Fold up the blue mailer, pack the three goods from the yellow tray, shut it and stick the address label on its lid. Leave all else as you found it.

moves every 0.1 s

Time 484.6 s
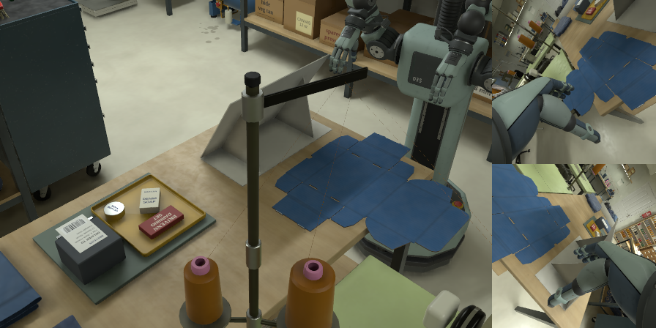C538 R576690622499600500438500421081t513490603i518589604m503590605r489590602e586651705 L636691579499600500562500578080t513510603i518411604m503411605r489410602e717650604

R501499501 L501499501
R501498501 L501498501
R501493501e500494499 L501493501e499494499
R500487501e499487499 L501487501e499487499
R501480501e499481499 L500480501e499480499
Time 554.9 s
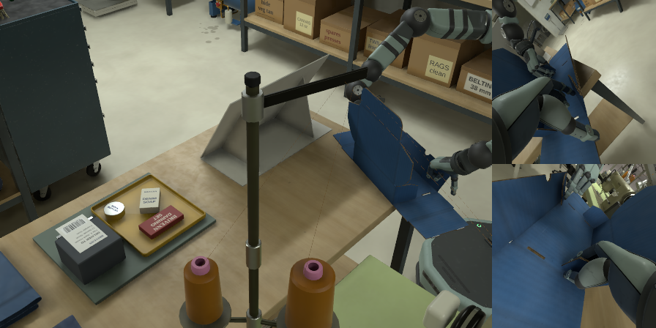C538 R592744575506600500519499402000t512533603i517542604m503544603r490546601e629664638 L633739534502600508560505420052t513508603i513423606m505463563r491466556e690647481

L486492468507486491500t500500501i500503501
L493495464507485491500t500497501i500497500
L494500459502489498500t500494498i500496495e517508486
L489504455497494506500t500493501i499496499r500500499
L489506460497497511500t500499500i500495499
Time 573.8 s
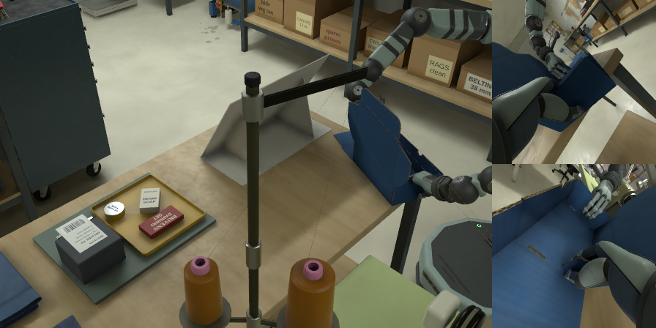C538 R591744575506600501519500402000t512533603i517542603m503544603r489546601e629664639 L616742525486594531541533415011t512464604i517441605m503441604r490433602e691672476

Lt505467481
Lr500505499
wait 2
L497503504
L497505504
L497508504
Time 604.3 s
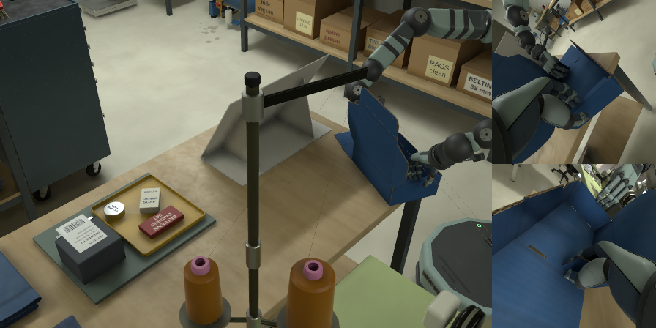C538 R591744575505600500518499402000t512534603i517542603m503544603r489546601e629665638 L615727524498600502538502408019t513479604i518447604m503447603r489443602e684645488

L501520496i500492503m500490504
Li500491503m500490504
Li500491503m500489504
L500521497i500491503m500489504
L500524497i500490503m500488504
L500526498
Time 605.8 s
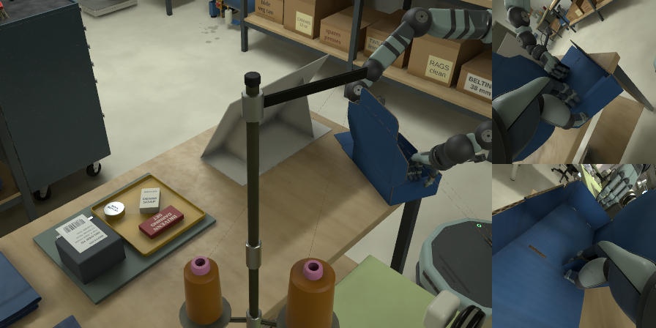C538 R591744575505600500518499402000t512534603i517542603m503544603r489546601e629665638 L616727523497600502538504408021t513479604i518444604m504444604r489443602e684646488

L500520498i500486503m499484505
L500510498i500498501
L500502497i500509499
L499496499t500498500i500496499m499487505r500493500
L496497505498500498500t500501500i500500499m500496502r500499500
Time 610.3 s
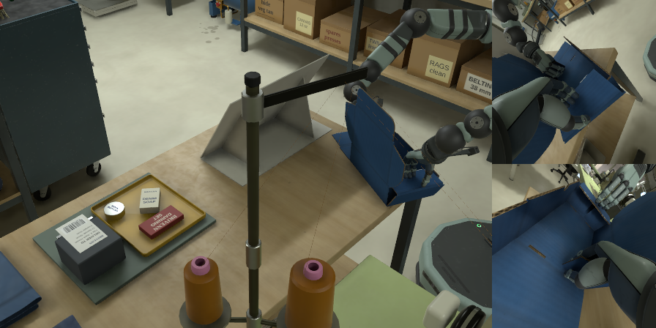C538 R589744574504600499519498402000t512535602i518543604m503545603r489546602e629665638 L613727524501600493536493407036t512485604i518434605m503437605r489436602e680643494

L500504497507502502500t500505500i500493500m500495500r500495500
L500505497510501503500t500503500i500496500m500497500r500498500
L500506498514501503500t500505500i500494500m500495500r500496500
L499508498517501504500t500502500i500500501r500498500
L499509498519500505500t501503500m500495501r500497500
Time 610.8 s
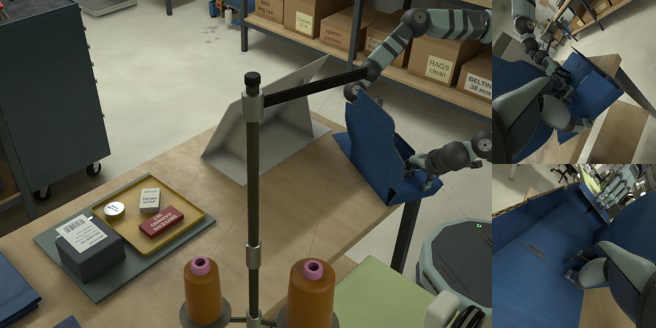C538 R589744574504600499519498402000t512535602i518543604m503545603r489546602e629665638 L614728523496599513533514407048t512490604i518427605m503432605r489431602e683651486

L499509499519500505500t501500500i500505500m500498501r500501500
L498509502518500504500r500501500
L497508505512500503500t500498500i500501500m500502500r500502500
L495507510503500500500i500502500m500503500
L494507513493500498500t500494500i500503500m500502500r500501500
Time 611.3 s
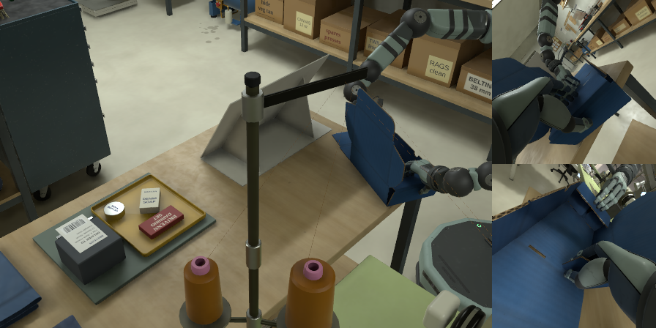C538 R589744574504600499518498402000t512534603i518543604m503545603r489546602e629665638 L613731525490593536531537413045t513489604i518431605m503431605r489432602e686664480

L494508513486499496500t500493500i500504500r500504500
L496509508482499495500m500501500
L497511504481499494500t500493499i500504500m500503500r500505500
L499517502484498494500r500503500
L501524500491496496500r500501500
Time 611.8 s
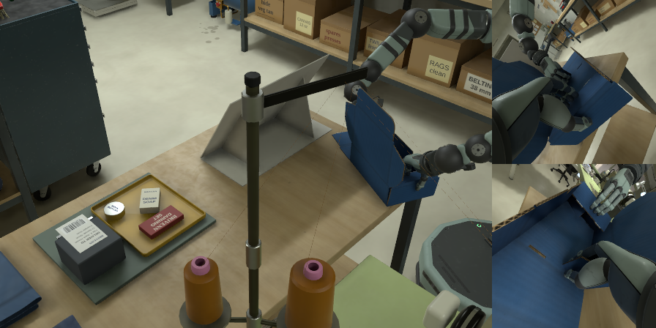C538 R589744574504600499518498402000t512535602i518543604m503545603r489546602e629665637 L612732529494599512534513407043t513488605i518433605m504432604r490437602e680653489

R503522502 L503531498495495497500e498510499
L502534496494496495500e494511503
L502536496491497492500
R502523501 L502536494491498492500r500500501
R495504499500500499500 L495504499500500499500
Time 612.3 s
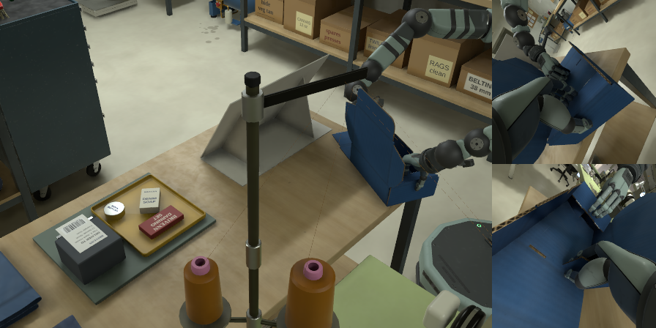C538 R590744574503600498518498402000t512535602i517544604m503545603r489546602e629665637 L611733530492599507537509408048t512491604i518430605m504430603r489434601e680653489

hold
hold
hold
hold
L501504500502500499500
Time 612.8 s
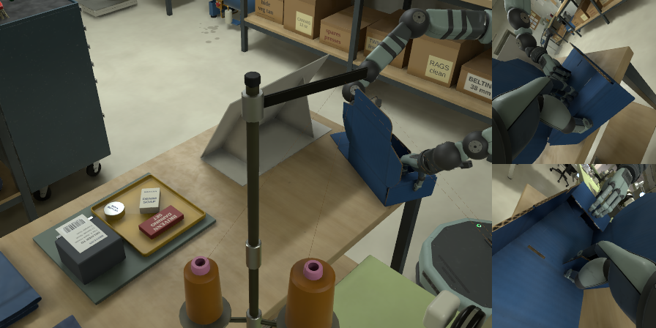C538 R588743574504600498518497402000t513535602i518544604m503545603r489546602e629665638 L610733530492599509537512408048t513491604i518431606m503429605r489434602e681652488

L501503499506501500500
L501502499508501501500
L501501500509501501500
L500500501509502501500r500502500
L500499501510502501500t500495500i500502500m500501500r500501500
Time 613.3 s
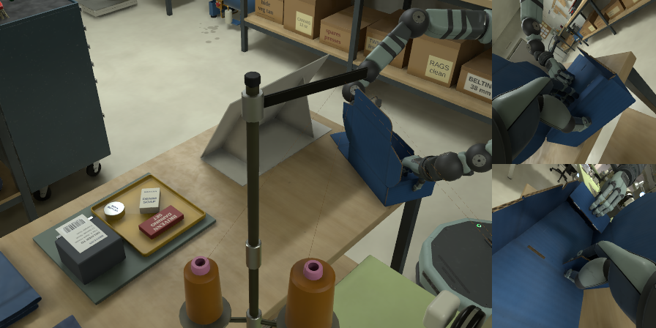C538 R588743573504600498518498402000t513535602i518544604m503545603r489546602e629664638 L610733529491597523535525410040t513487604i518436605m503433605r489435603e682658485

L499498502510501502500t501500500i500499500m500499500
L499498501510501502500t500501500m500499500
L500498502509502502500i500498500
L500498501509502501500t499500500m500499500r500499500
L500499501506501501500i500498500m500498500r500498500
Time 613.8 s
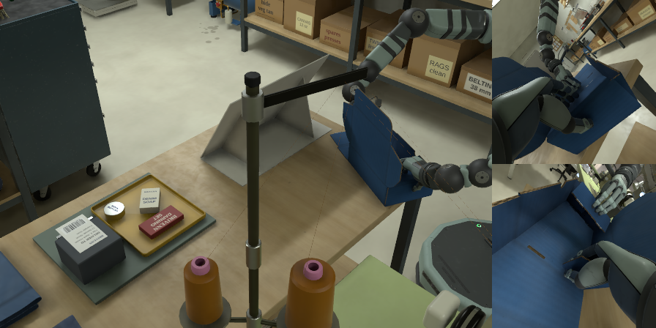C538 R588743574504600498518497402000t513535602i518544604m503545603r489546602e629664638 L609731529490592539532540414046t513492604i518434605m503432605r489436603e684665482

Lt500501500i500496500m500496500r500496500
Lm500498500r500497500
Li500498500
hold
hold
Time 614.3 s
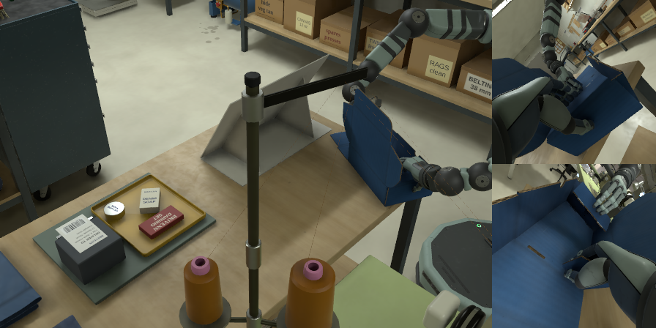C538 R588743574504600498518497402000t513535602i518544604m503545603r489546602e629664638 L609731529489591541532542415051t513494604i518431605m503430605r489432602e684667482

L500500501499500500500t499498500r500498500
L500501502494500498500t500493500i500502500m500501500r500502500
L499502502489500496500t500488500i500505500m500503500r500504500
L499504503486500496500t501480498i500510499m500505499
L499505502485500496500
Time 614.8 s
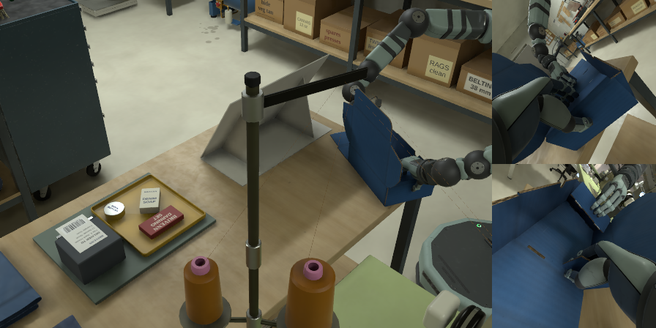C538 R588743574504600498518497402000t513535602i518544604m503545603r489546602e629664638 L609733529494596526533527410041t513488604i518435605m503433605r489435603e681661485

L500505502486500496500t500482497i499510498m500506499r500502500
L500506502488499497500t500483497i499509499m500506500r500504500
L500507502489499497500t500485498r500504500
L500509500491500497500t499491499i500504500m500503501r500502499
L501511498493500497500t500493499i500502500m500501501r500502499
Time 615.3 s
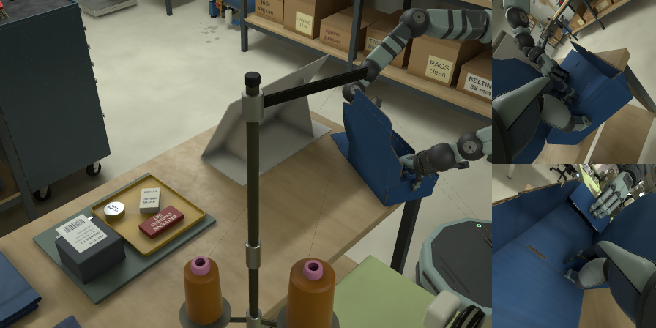C538 R588743574503600498518497402000t512535602i518544604m503545603r489546602e629664638 L609733530497599510534510406038t513487605i518438605m503436604r489438602e678653491

L501514497494499497500
L502515496493499497500i500502500r500501500
L502515496
Lm500503500r500500501
hold
R499501499500500500500 L499501499500500500500
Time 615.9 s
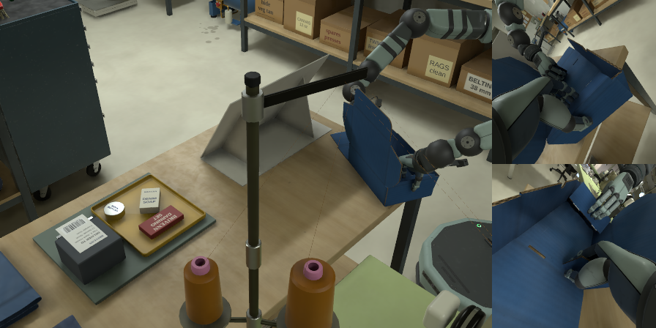C538 R588743574503600498518497402000t512535602i518544604m503545603r489546602e629665638 L609734530497600505533506406041t514488605i518435605m504433605r489437602e677652493

Lr500501500
hold
R502501501t503528484i499482491m501493497r501497499 Lr500502499
hold
R502501501
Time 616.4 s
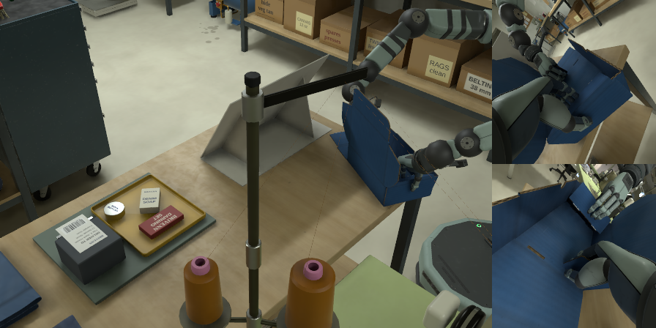C538 R587743573503600498518497402000t512536602i517545605m503545604r490546602e629664638 L608734530497600506533506406040t514488604i518436605m503434605r489438602e677652493

hold
Lr500500501
Rt503527485i500480490 Lt500494500i500502500m500502500
L502501499498499499500t500498500i500501500m500501500r500500499
L502502499497499498500t500501500i500499500m500500499r500500499
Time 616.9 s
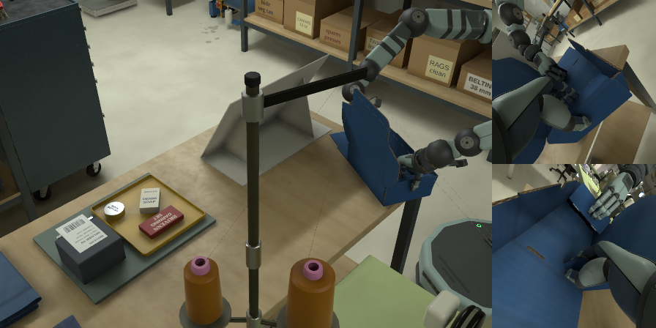C538 R588743573503600498518497402000t512536603i517545605m504545604r490545602e629664638 L608734529497600505534505406040t514488605i518436605m503433605r489437602e677651493

L501502499497499498500m500499500
L501502499497499498500
L502503498497498498500r500499500
L502503498497498498500t500502500i500498500m500498500r500497500
L502505497t500504500i500496500m500496500r500495501
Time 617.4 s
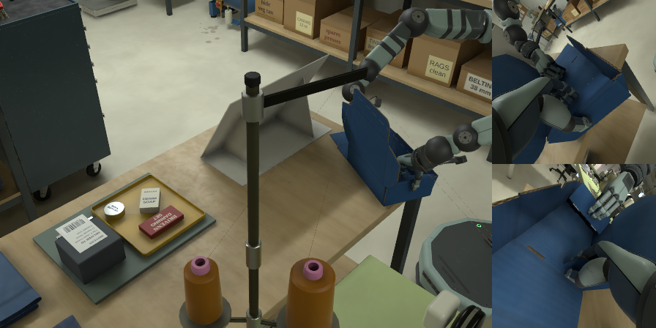C538 R588743574503600498518497402000t512535603i517545605m504545604r490545602e629664638 L608734529499600500536501407043t514489605i518434605m503431605r489436601e676650495

L502508497i500496500m500496500
L502509496t500499500i500499500m500500501r500500501
L502510496501499500500t500498500i500501500r500503500
L503511496502499500500i500502500m500503500r500504500
L503511495502499499500i500503500m500503500r500504500
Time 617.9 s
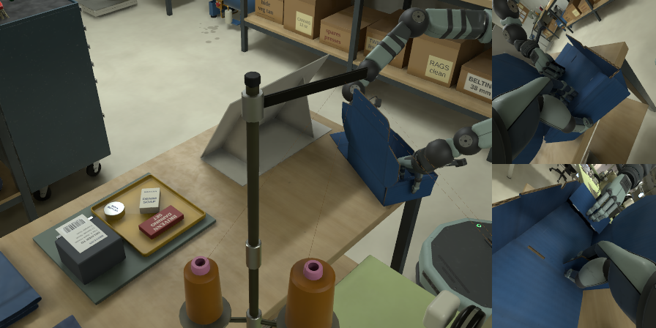C538 R588743574503600497518497402000t512535603i517545605m504545604r490546602e629664638 L608735529498600502536502407048t514490605i518431605m503428605r490433602e677651493

Lm500504500r500504500
Lr500505500
Li500503501
Lt500501500i500502501r500504500
L505508496499495498500t500503500i500500501m500501501r500502500
L508506497500489498500t500501500i500501500m500502500r499503500
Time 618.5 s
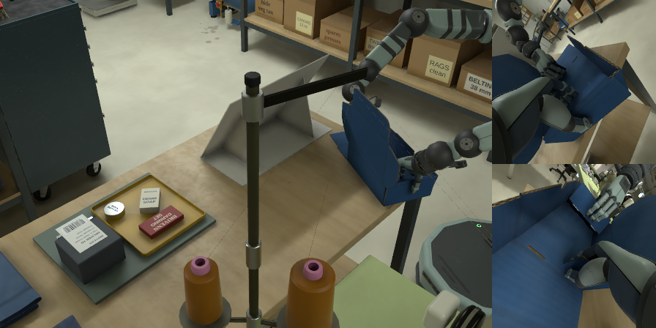C538 R588743574503600497518497402000t512535603i517545605m504545604r490546602e629664638 L608735529497600504536505407047t514490605i518432606m504430605r490434602e677652492

L511503498500485499500t500504500i500496500m500498501r499498500
L512501499500483499500t499500500i500498500m500501500r500499500
L511499501501483499500t499503500i499495500m500498500r501496500
L510497502502484500500
L510497502501485500500t500504500i500495500m500497500r501495500
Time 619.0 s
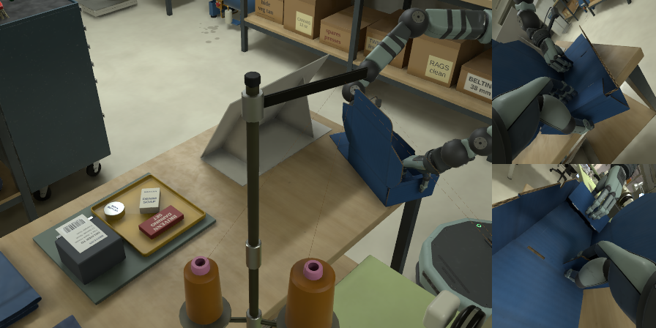C538 R588743573503600498518497402000t512535603i517545605m504545604r490546602e629664638 L612735530496600506561508421055t513494605i517427606m503425606r489426602e684649487

L510496502500485500500t500504500i501497500r500497500
L510496503500486500500t500504500i501497500m501496500r500494500
L510497504500487500500t500504500i500497500r500496500
L510498504499488500500t500505500i500496499m500495499r500494500
Rt504527484i499480489r500498499 L510498504499488499500t500505500i500495499r500496500e504499497
